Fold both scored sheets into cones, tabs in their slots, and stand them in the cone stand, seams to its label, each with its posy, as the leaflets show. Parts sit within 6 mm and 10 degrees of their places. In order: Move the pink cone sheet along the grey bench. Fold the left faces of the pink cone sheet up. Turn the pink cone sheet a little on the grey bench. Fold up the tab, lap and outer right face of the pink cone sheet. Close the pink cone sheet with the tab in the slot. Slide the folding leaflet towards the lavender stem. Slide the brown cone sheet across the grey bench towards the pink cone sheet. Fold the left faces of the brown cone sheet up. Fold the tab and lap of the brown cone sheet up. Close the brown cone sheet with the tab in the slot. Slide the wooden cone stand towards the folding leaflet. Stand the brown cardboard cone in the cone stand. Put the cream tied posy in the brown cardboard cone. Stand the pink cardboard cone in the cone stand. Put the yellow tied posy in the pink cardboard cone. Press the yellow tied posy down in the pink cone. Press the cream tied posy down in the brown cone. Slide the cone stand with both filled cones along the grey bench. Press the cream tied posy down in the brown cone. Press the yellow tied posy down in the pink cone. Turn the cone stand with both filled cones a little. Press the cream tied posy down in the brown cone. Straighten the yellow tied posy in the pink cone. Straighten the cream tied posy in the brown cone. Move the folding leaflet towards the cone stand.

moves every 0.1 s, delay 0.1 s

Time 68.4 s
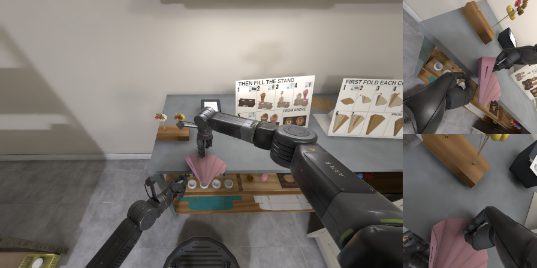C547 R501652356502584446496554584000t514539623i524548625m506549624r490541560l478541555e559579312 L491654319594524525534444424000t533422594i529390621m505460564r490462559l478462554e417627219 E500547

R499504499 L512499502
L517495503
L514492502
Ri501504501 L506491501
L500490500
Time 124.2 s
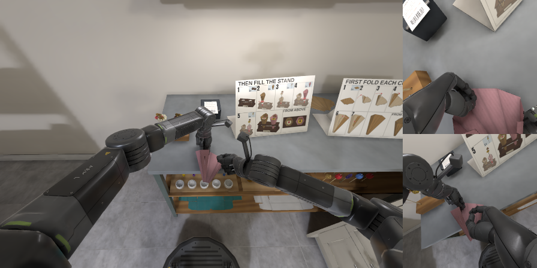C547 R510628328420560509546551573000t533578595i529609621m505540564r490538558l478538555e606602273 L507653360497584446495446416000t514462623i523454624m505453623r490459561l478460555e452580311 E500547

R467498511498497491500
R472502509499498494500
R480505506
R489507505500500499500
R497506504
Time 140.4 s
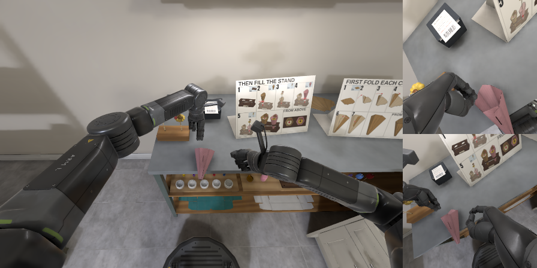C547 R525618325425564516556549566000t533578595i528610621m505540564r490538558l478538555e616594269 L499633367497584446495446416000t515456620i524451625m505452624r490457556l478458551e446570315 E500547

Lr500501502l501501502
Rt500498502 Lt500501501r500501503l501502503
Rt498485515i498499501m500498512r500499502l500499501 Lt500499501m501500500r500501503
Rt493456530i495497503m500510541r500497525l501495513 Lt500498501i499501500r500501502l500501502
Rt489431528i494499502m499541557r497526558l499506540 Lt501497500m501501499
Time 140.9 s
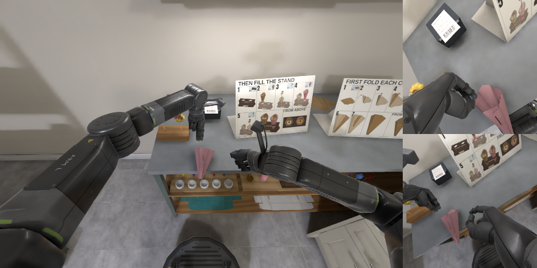C547 R525618325425564516556549566000t532569604i527610621m505538572r490537560l478537556e616594269 L499633367497584446495446416000t514461622i525450625m505450626r490458559l478459553e446570315 E500547

Rt487436515i495493503m499564545r497556559l496541551 Lt501497500r500500501
Rt488453500i497497501m499554519r498563534l493570531 Lr500500501
Rt492474495l496555508 Lt500498500m500502499
Rm500510499 Lt500498500i499502499
Rr500512498l499509495
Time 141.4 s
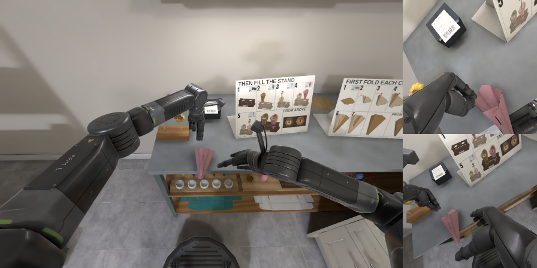C547 R525618325425564516556549566096t516491624i521606624m504603626r488597623l473598606e616594269 L499633367497584446495446416000t515459623i524450626m506450625r490459560l478460554e446570315 E500547

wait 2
Rm500501500
hold
Lt501497500
hold
L499492499
L499480499
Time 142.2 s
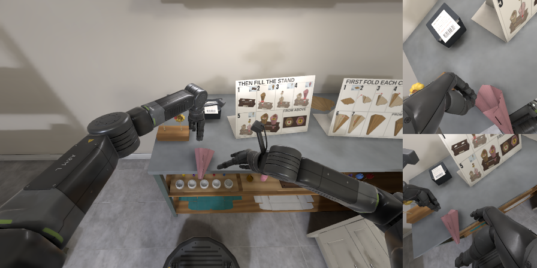C547 R525618325425564516556549566096t515488623i521606624m504606626r488607622l472601604e616594269 L499633367497584446495445416000t515458623i524450625m506450625r490459560l478460554e445569315 E500547

L499469499
L499466498
L499468498
L499473499
L499481499
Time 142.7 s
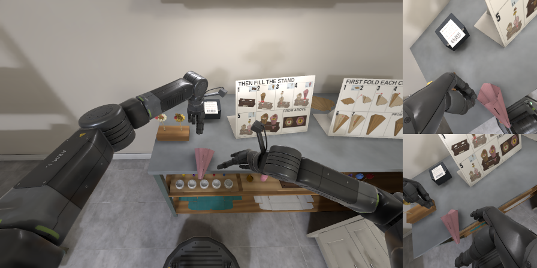C547 R525618325425564516556549566096t515488623i521606624m504606626r488607622l472601604e616594269 L499618367497584446495446416000t515458624i524450625m506450625r490459560l478460554e443563316 E500547

hold
hold
L499499499
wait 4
L499498498
hold
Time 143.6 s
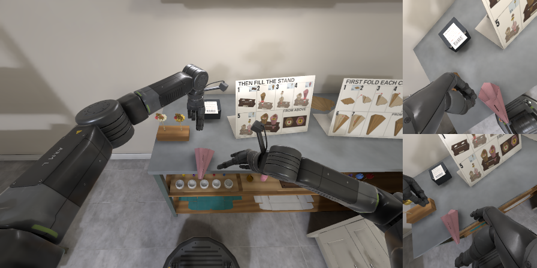C547 R525618325425564516556549566096t515488623i521606624m504606626r488607622l472601604e616594269 L499615367497584446495446416000t515458624i524450625m506450625r490459560l478460554e443562316 E500547

hold
hold
B500499501
B500495503
L499499499 B500489506
B500482511
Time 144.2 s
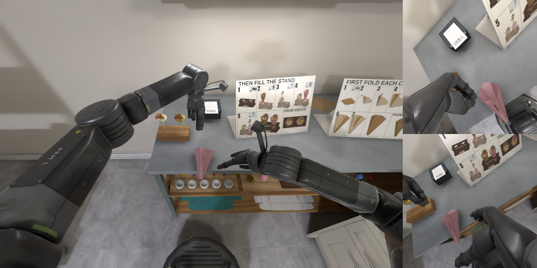C547 R525618325425564516557549566096t515488623i521606624m504606626r488607622l472602604e617594269 L499615367497584446495446416000t515458624i524450625m506450625r490459560l478460554e445562316 E500547

B499475515
B499469519
B500463522
B500458525
B500454528
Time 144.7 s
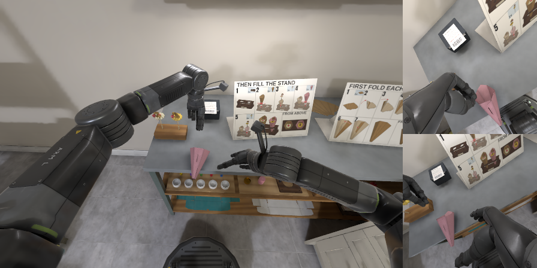C547 R525618325425564517557549566096t515488623i521606624m504606626r488607622l472602604e618594270 L499615367497584446495446416000t515458624i524450625m506450625r490459560l478460554e445562316 E500547

B500449531
B500447533
B500442535
B501441536
B501440537
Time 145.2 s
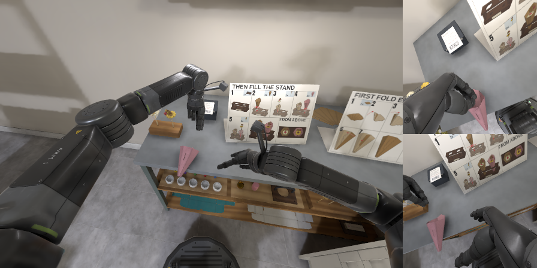C547 R525618325425564517557549566096t515488623i521606624m504606626r488607622l472602603e619594271 L499615367497584446495446416000t515458624i524450625m506450625r490459560l478460554e446562316 E500547

B500439537
B500438537
B501439537
B501440537
B500443535
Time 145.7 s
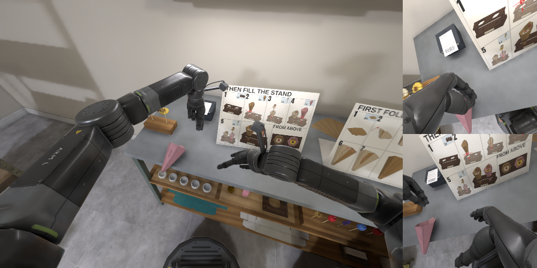C547 R524618325425564517556549566096t515488623i521606624m504606626r488607622l472602603e618594271 L499615367497584446496446416000t515458624i524450625m506450625r490459560l478460554e445562316 E500547

B500444534
B500449531
B500453528
B500457526
B500463523
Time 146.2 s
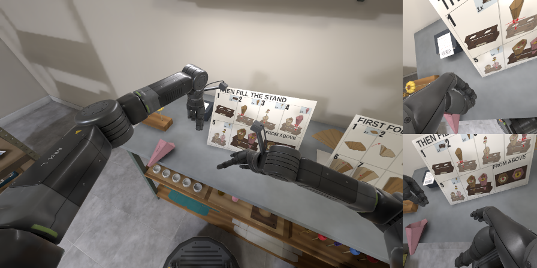C547 R524618325425564516556549566096t515488623i521606624m504606626r488607622l472603603e616594271 L498615367497584446495446416000t515458624i524450625m506450625r490459560l478460554e444562316 E500547

B500468520
B499474516
B499480512
B500487508
B500493504
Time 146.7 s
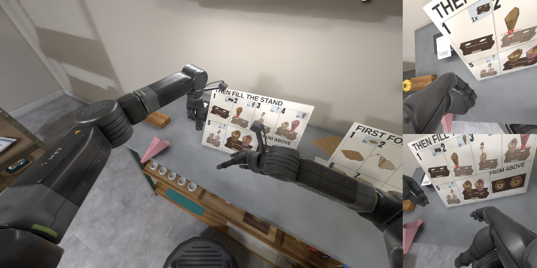C547 R524618325425564516556549566096t515488623i521606624m504606626r488607622l472603603e615594270 L498615367497584446495446416000t515458624i524450625m506450625r490459560l478460554e442562316 E500547

hold
hold
hold
hold
hold
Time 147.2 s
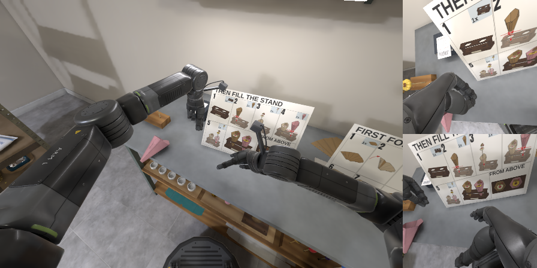C547 R525618325425564516557549566096t515488623i521606624m504606626r488607622l472603603e616594269 L499615367497584446495446416000t515458624i524450625m506450625r490459560l478460554e443562316 E500547

hold
hold
hold
E498500
E484498
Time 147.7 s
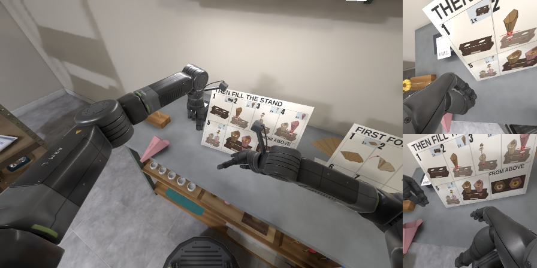C547 R524618325425564516556549566096t515488623i521606624m504606626r488607622l472603603e616594269 L499615367497584446495446416000t515458624i524450625m506450625r490459560l478460554e443562316 E500547

E458495
E424491
E393488
E369485
E358483
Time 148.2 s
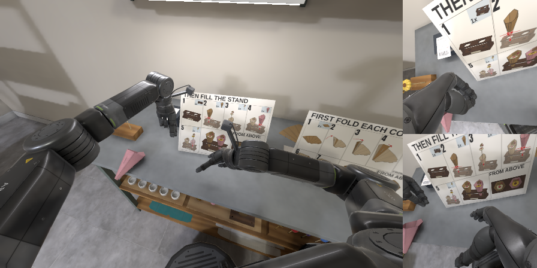C545 R491619328424564490531549582096t515488623i521606624m504606626r488607622l472603603e596594305 L453616358515584448524446420000t515458624i524450625m506450625r490459560l478460554e417562292 E480545

E358483
E371485
E395488
E429492
hold
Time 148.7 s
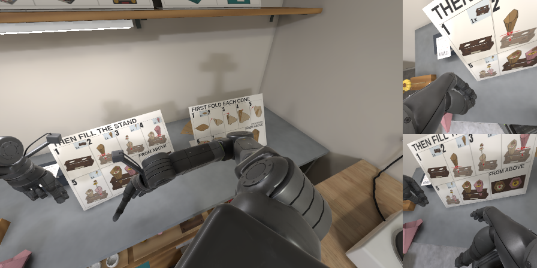C540 R430621299448564444471549582096t515488623i521606624m504606626r488607622l472603603e524596349 L381618298545584470570446454000t515458624i524450625m506450625r490459560l478460554e396564224 E440540

hold
hold
hold
hold
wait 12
R503491510504498497500t500511502i500490502m500494500r500494500l500495503
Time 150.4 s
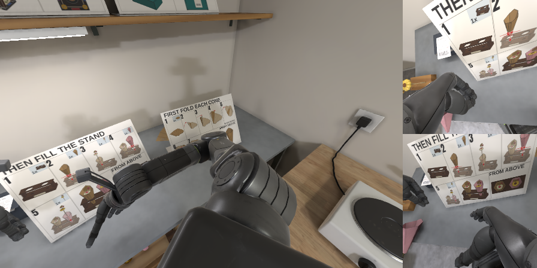C540 R424621292453564439464549579096t515488623i521606624m504606626r488607622l472603603e514596350 L375618287548584474574446460000t515458624i524450625m506450625r490459560l478460554e397564215 E435540

R505482522508495494500t500517502i500485502m500489500r500489500l500491505
R503472531511493491500t500516501i500486501m500489500r500488500l501490505
R498466533512492489500t500511500i500490500m500489500r500488500l501490504
R492461534512491486500t500510500i500491500m500488500r500488500l500490502
R489460532511491485500t500506500i500490500m500488500r500488500l500489501
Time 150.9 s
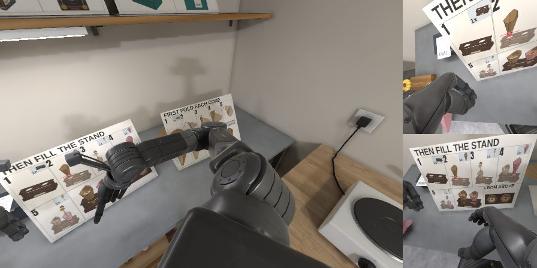C540 R425610306468578446462542583068t515507625i521588626m504592626r488591622l473590609e508584356 L375618287548584474574446460000t515458624i524450625m506450625r490459560l478460554e397564215 E435540

R489459534511492485500t500505500i500491500m500488500r500489500l500497500
R492460538511493486500t500503500i500497500m500495500r500495500l500497499e477464505
R497464544512495487500t500503500i500497500m500496500r500496500l500498500e489455508
R502470547512497489500t500503500e501452509
R507475550512499491500t500503499i500496499m500498499l500499500e508459507
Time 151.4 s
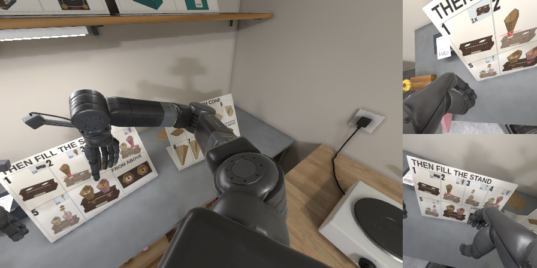C540 R423591326496592460462535585050t515514625i521578626m504579626r488579622l473581609e500564359 L376618287548584474574445460000t515458624i524450625m506450625r490459560l478460554e398564214 E435540

R510479551512501492500t501512499i500493499m500496499e511467505
R511483551511502492500t500501500i500501500m500499500e510477503
R512486553511502492500e509486502
R512490553511502492500e507491503
R511493554510503492500m500501500e506495501
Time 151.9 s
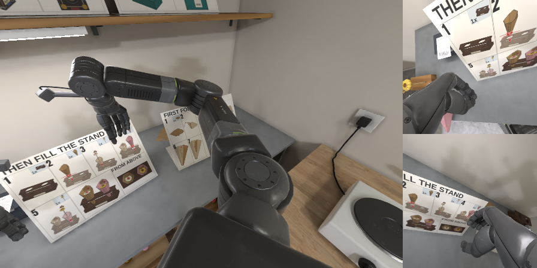C540 R428583354510597478468524592044t515518624i521577626m504577625r488578622l473580609e505553361 L375618287548584474574446460000t515458624i524450625m506450625r490459560l478460554e397564214 E435540

R509495555509502491500t500499500e502496500
R506498554508501490500e496496499
R502502554508500488500e487495497
R497504555506499486500e478494494
R493508554504498484500
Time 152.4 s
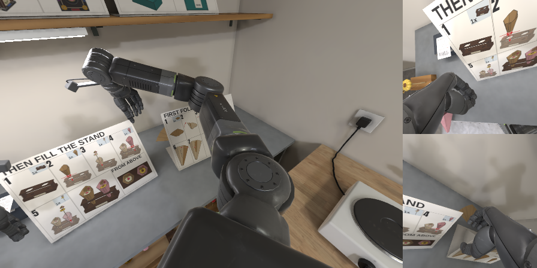C540 R432583383528596490473517595046t515517624i521577626m504577625r488578622l473580609e501550360 L375618287548584474574446460000t515458624i524450625m506450625r490459560l478460554e397565214 E435540

R492509552503496482500
R496509546501493482500
R505509540499492483500
R524505530499491485500
R541500521499491489500
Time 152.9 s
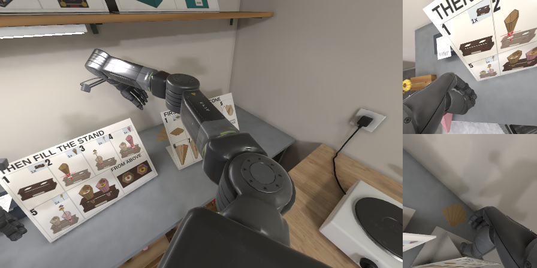C540 R434586408556583494471526592046t515517624i521577626m504577625r488578622l473580609e486547354 L376617286548584474574446460000t515458624i524450625m506450625r490459560l478460554e398564214 E435540

R555496513498492493500
R559492506497494497500e555499518
R558490502497496499500e558498513
R557489502497497500500
R555491504495497500500
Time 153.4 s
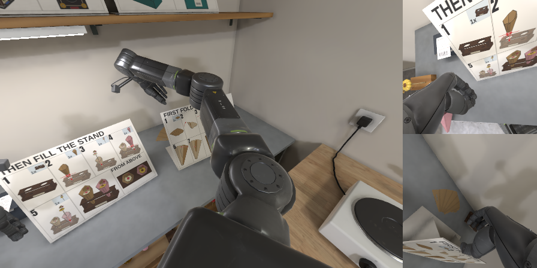C540 R461584413563577498463532587046t515517624i521577626m504577625r488578622l473580609e513549361 L375618286548584474574446460000t515458624i524450625m506450625r490459560l478460554e397564214 E435540

R553492508494497500500
R547495513493496500500
R539499517492496500500
R527502520491497500500
R514504519492498500500
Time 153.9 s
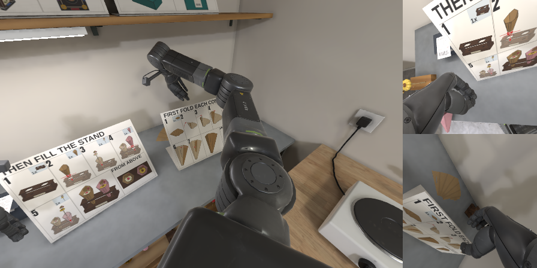C540 R485583420563577493458542580046t515517624i521577626m504577625r488578622l473580609e527550361 L375618286548584474574446460000t515458624i524450625m506450625r490459560l478460554e397564214 E435540

R505502512
hold
hold
R502498497500500500500
hold
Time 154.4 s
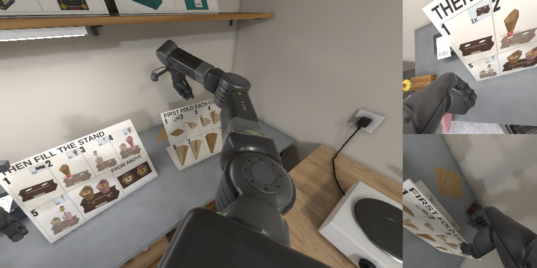C540 R487584424564576489457547577046t515517624i521577626m504577625r488578622l473580609e525550361 L375618286548584474574446460000t515458624i524450625m506450625r490459560l478460554e397564214 E435540

hold
R500499499
R501500499
R505503498
R509509497
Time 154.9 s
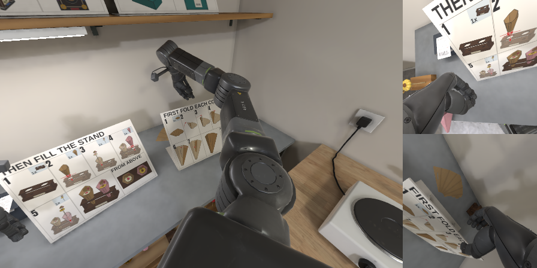C540 R487584424564576489457547577046t515517624i521577626m504577625r488578622l473580609e525550361 L375618286548584474574445460000t515458624i524450625m506450625r490459560l478460554e397564214 E435540

R514516497
R518520496
R518519496
R514516497
R510511497
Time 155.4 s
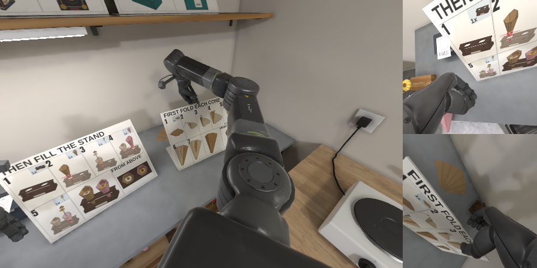C540 R494593423564576489457547577046t515517624i521577626m504577625r488578622l473580609e534553360 L375618286548584474574446460000t515458624i524450625m506450625r490459560l478460554e397564214 E435540

R506507497
R504503498
hold
hold
Rt500503500i500497500m500497500r500497500l500497500
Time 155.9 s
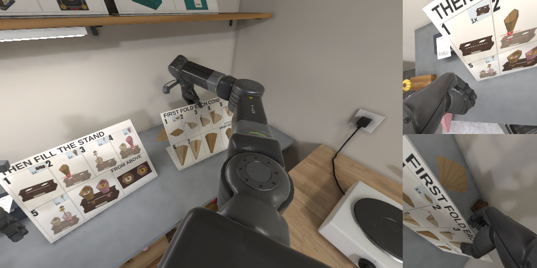C540 R497596423564576489457547577046t515517624i521577626m504577625r488578622l473580609e536553360 L375618286548584474574446460000t515458624i524450625m506450625r490459560l478460554e397564214 E435540

Rt500505500i500494500m500495500r500495500l500495500
Rm500495500r500495500l500495500
Rt500504500i500494500m500495500r500495500l500495500
Rt500504500i500494500m500495500r500495500l500495500
Rt500504500i500494500m500495500r500495500l500495500
Rt500504500i500494500m500495500r500495500l500495500
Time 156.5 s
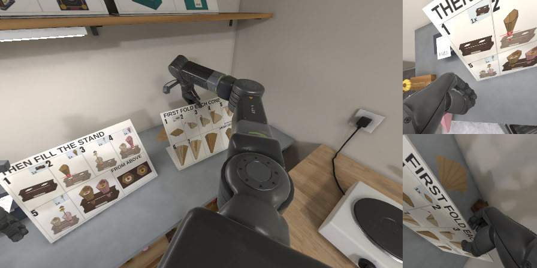C540 R497596423564576489457547577030t515523624i521568626m504569625r488569622l472571609e536553360 L375618286548584474574446460000t515458624i524450625m506450625r490459560l478460554e397564214 E435540

Rt500504500i500494500m500495500r500495500l500495500
Rt500504500i500494500m500495500r500495500l500495500
Rt500505500i500494500m500495500r500495500l500495500
Rt500505500i500493500m500495500r500495500l500495500
Rt500505500i500493500m500495500r500495500l500495500
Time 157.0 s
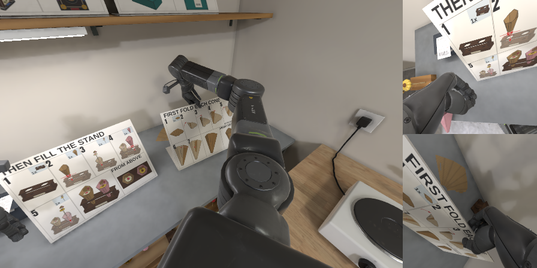C540 R497596423564576489457547577015t515530624i521559626m504561625r488561622l472563609e536553360 L375618286548584474574446460000t515458624i524450625m506450625r490459560l478460554e397564214 E435540

Rt500505500i500493499m500495500r500495500l500495500
Rt500505500m500495500r500495500l500495500
Rt500505500i500498499m500495500r500495500l500495500
Rt500505500m500495500r500495500l500495500
Rt500505500
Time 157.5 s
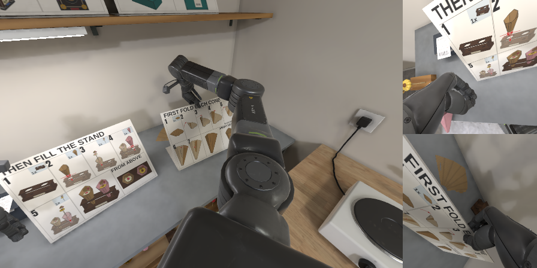C540 R497596423564576489457547577002t515537625i521553626m504554626r488554622l472555609e536553360 L375618286548584474574446460000t515458624i524450625m506450625r490459560l478460554e397564214 E435540

Rt501508497i500495498m500498498r500498499l501494500
Rt502523490i499487495m500495496r500496498
Rt505534481i498481491m501491494r501494497
Rt505536480i498480490m501490495
Ri498479490m501489495r501493497
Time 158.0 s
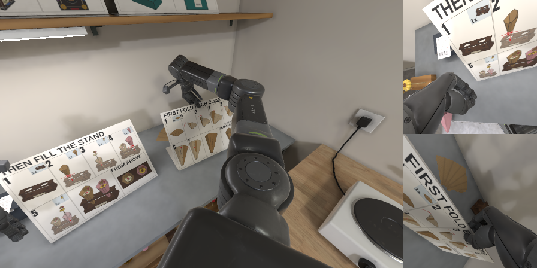C540 R497596423564576489457547577000t516540624i522551625m505552625r488553622l473549609e536553360 L375618286548584474574446460000t515458624i524450625m506450625r490459560l478460554e397564214 E435540

hold
R500497498
hold
R500496498
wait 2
R501498498
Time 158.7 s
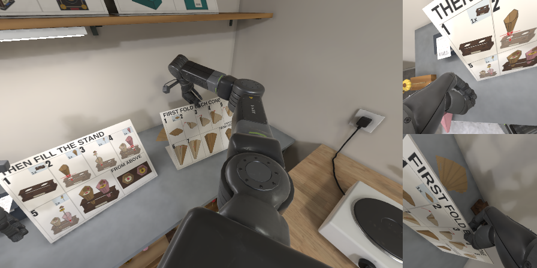C540 R497596423563577489457547577000t515540624i520551625m506552625r487552622l473549609e536553360 L375618286548584474574446460000t515458624i524450625m506450625r490459560l478460554e397564214 E435540

hold
R501497498
R500496498
R500494498
R500493498
R501493498
hold
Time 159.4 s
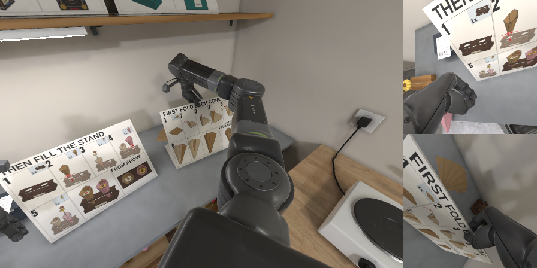C540 R497594423563577489457547577000t516540624i520551626m506552625r487551622l473549609e536553360 L375618286548584474574446460000t515458624i524450625m506450625r490459560l478460554e397564214 E435540

hold
R500497499
hold
hold
R503495498
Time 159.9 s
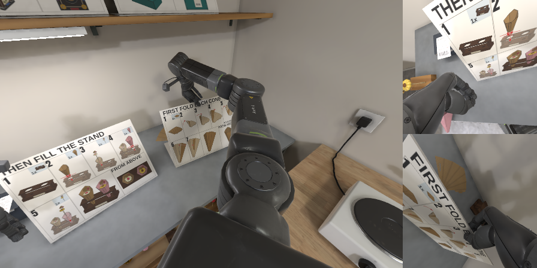C540 R497594423563577489457547577000t516540624i520551626m506552625r487551622l473549609e536553360 L375618286548584474574446460000t515458624i524450625m506450625r490459560l478460554e397564214 E435540

R507492498
R518492498
R529494498500499499500i499478488
R538496498
R542498499
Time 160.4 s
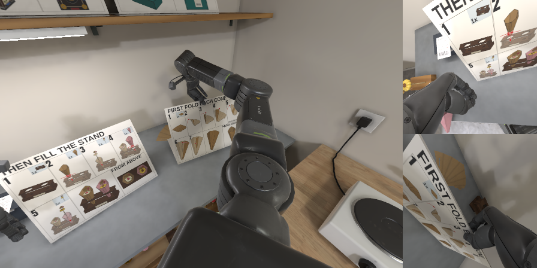C540 R507592423564576490456547577000t516540624i520552625m506551625r488549621l473549609e544553358 L375618286548584474574446460000t515458624i524450625m506450625r490459560l478460554e397564214 E435540

R545498499500499500500
R545498499
R544498498500499499500
R544498499500499499500e527504487
R545498499500498500500e526505486
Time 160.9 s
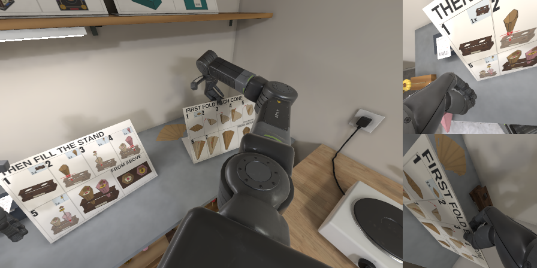C540 R529592423564576491455547576000t516540624i520552625m506551625r488549621l473549609e559553351 L375618286548584474574446460000t515458624i524450625m506450625r490459560l478460554e397564214 E435540

R545498499e524505486
R544497498e523503486
R544498498500499499500e521502486
R544498499e518502485
R545498499500499499500t502535480i498477488r500498499e516503486
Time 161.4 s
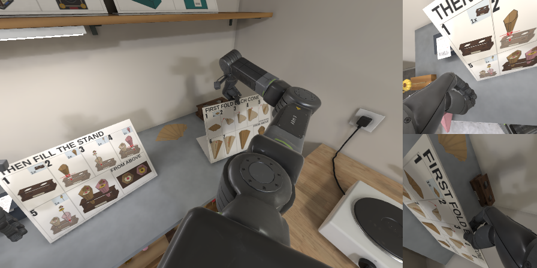C540 R552591423564576492453547575000t516540624i520552625m506551625r488549620l473549609e570555343 L375617286548584474574446460000t515458624i524450625m506450625r490459560l478460554e396564214 E435540

R544498499e515504486
R544498499500499500500
R543498499
R541499499500499499500
R531503499
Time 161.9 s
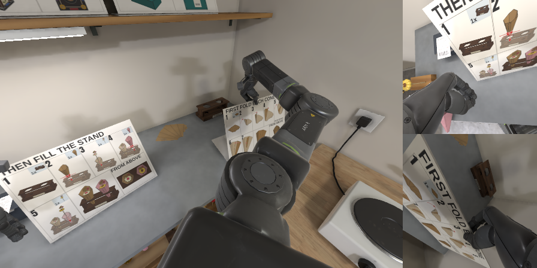C540 R574592423564576493452547574000t516540624i522552625m506551625r487549621l473549609e577556337 L375618286548584474574446460000t515458624i524450625m506450625r490459560l478460554e396564214 E435540

R522506499
R511507499
R504507498
R500504498
hold
